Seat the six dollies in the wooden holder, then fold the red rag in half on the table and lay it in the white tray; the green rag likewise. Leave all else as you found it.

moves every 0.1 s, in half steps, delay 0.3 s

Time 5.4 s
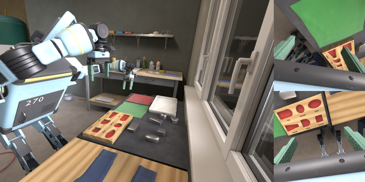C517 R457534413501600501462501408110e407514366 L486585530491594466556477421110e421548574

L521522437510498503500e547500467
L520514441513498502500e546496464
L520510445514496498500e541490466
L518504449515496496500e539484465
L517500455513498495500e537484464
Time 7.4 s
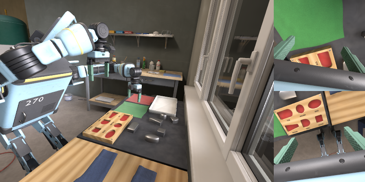C517 R457534413501600501462501408110e407514366 L501591493500600500565500424110e448538549

B500503497
B501506495
B501510492
L502502501 B501514489
B502517486
B502520484
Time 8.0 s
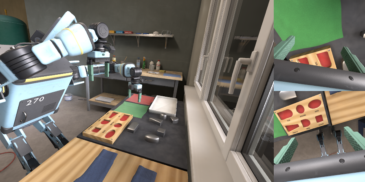C517 R457534413501600501461501408110e407514367 L502591493500600500564500424110e450538550

B503523482
B503525479
B503528477
B503530475
B504532473
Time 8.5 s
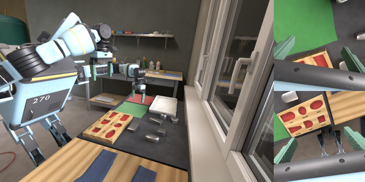C517 R461534416501600501454501411110e407514373 L511591492500600500559500419110e463538552

B504534472
B504536471
B505537470
R500500500 B505538468
B505539468
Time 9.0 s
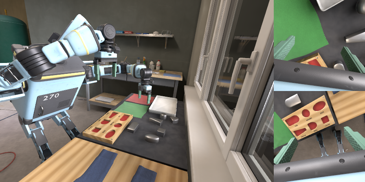C517 R465534419501600501446501416110e408514382 L523591489500600500551500414110e481538554

B505539468
B505539468
B504538468
B504538469
B505537470
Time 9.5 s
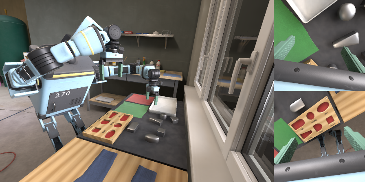C517 R471534422501600500437501422110e409514390 L536591485500600500541500409110e499538555

B505536470
B504534471
B504533473
B503531475
B503528477
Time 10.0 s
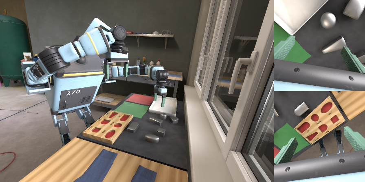C517 R478534424501600500428501430110e412514399 L550591479500600500530500405110e521538553

B503526479
B503523481
B502520483
B502517486
B501514488
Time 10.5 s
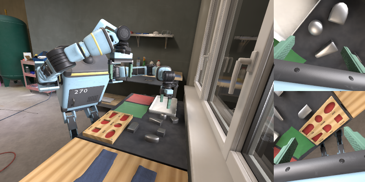C517 R482534425501600500422501437110e416514407 L559591474500600500521500402110e538538549

B501511491
B501508494
hold
hold
hold
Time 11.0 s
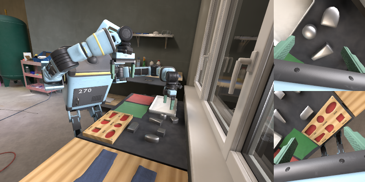C517 R485534426501600500419501441110e417514411 L564591471500600500517500401110e547538547

R471516486e467500471 L503502499500500500465
R447534472e433496446 L507508499
R428544461e411488440 L506510496
R420548459e406496442 L506510496
R417550460e409512445 L510512498
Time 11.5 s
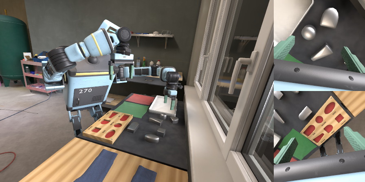C517 R481537424501600500419501441110e415514409 L565591471500600500517500401103e548538546

R418550458 L512512497
R418550458 L512514494
R418550458 L512514494
R420550459 L513514495
R420548459 L514514498
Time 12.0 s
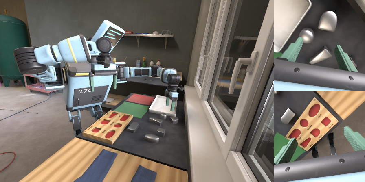C517 R457552412501600500419501441110e386518391 L568595470500600500517500401075e548539545

R420548459e413534483 L515516496
R418550458e408534489 L513516495
R418550458e407534495 L513516495
R420550459e412532502 L512514497
R420548459 L512514497
